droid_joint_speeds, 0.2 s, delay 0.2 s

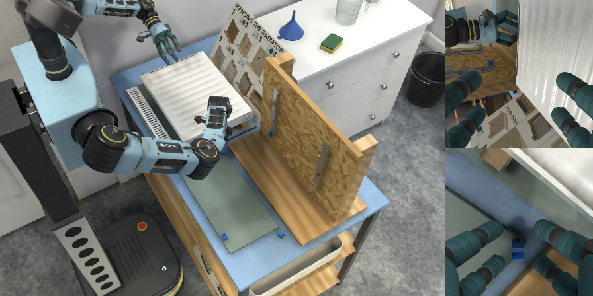R joints 55 15 -85 67 62 -73 17, 477 -47 54, -2 3 -100, 79 61 0, 26, tips 19 -21 131, 19 21 131, -19 21 131, -19 -21 131. L joints 56 65 -80 65 -26 75 68, 483 305 221, 8 -90 -44, -4 44 -90, 64, tips 19 40 131, 19 -40 131, -19 -40 131, -19 40 131. Torso joints 839. Base. Camera 3 -956 1415, 28 52 -80, 87 -50 -2

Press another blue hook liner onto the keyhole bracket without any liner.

[-0.04, -0.07, 0.00, -0.15, -0.02, 0.06, -0.06, 0.77, 0.000, 0.000, 0.000, 0.000, 0.000, 0.000, 0.000, 0.000, 0.000, 0.000, 0.000, 0.000, 0.00, 0.00, 0.00, 0.00, 0.00, 0.00, 0.00, 0.43, 0.000, 0.000, 0.000, 0.000, 0.000, 0.000, 0.000, 0.000, 0.000, 0.000, 0.000, 0.000, 0.000, 0.000, 0.000, 0.00]
